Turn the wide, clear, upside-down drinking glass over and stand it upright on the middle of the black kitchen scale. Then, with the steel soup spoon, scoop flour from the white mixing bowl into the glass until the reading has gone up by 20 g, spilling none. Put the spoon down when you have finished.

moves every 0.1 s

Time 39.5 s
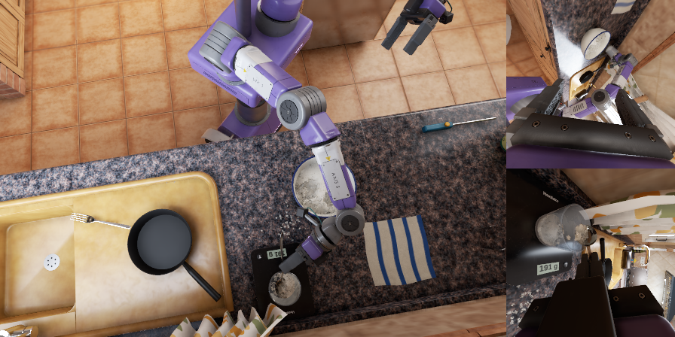C575 R522728238433550445461413469005e531681336 L598691384449549429520427435094e566633456

hold
hold
hold
hold
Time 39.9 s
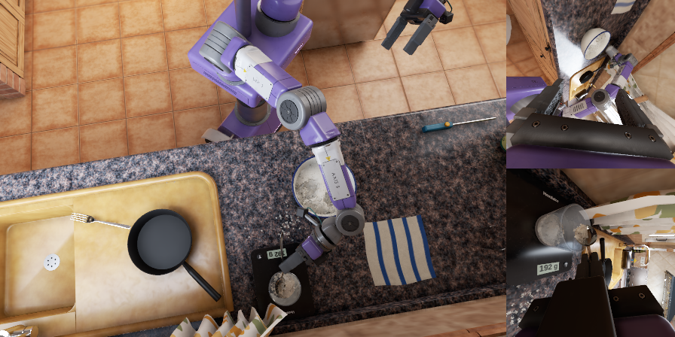C575 R522728238433550445461413470005e531681336 L598691384449549429520427435094e566633456

hold
hold
hold
hold
R500499500499500498500
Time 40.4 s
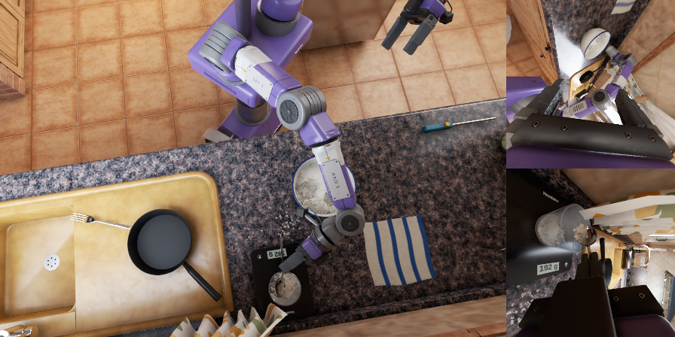C575 R522728238433550445461413470005e531681336 L598691384449549429520427435094e566633456

R502498500496503488500
R504497501492507477500
R504496501490509472500
R505496501490508471500
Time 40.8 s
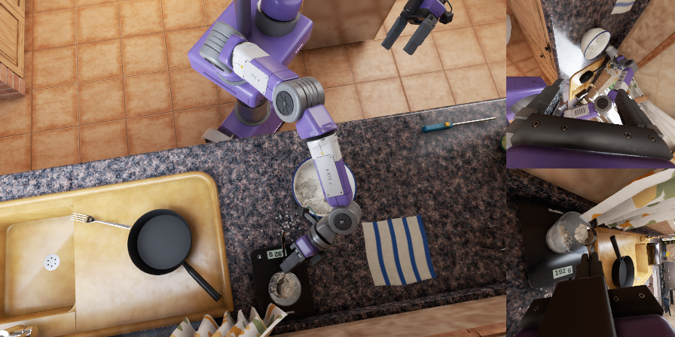C575 R523727238446563444432428485005e528673338 L598691384449549429520427435094e566633456

R506496502491508472500
R508496506491508474500
R511497516493507481500
R515497527496505489500
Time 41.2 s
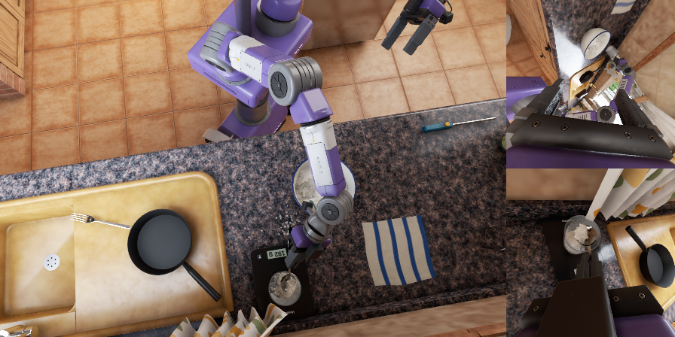C575 R527726241462571441412452499005e525661343 L597691384449549429520427435094e566633456

R519497538499504496500
R521497544501503500500
R522497547501503501500
R521498547501503502500
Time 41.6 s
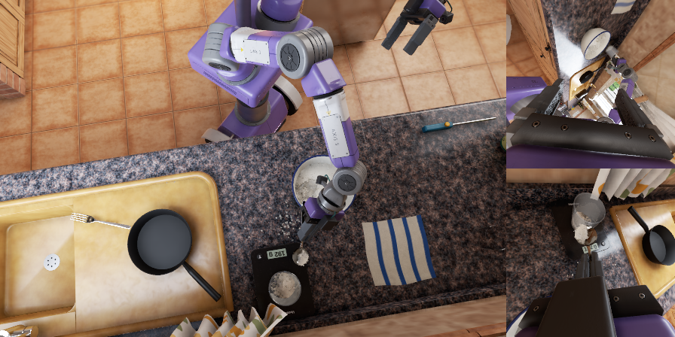C575 R536724259462572443411455504005e529654356 L598691384449549429520427435094e566633456

R521498547501503502500
R522498547502503502500
R522498547502503501500
R521498546501503502500
